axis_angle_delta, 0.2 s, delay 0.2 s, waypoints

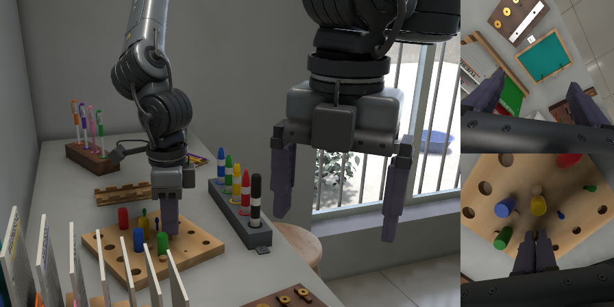R 268 -334 48, 0 0 -100, -87 -49 0, 7. L 463 -13 239, 0 0 -100, 0 100 0, 94. Base. Camera 860 63 442, -85 -40 -34, -43 90 1

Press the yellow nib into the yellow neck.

right position: 0.0 0.0 1.0; rotation: 0.91 0.30 -0.29 0.3; gripper: 0.0
base: 0.0 -0.1 0.0
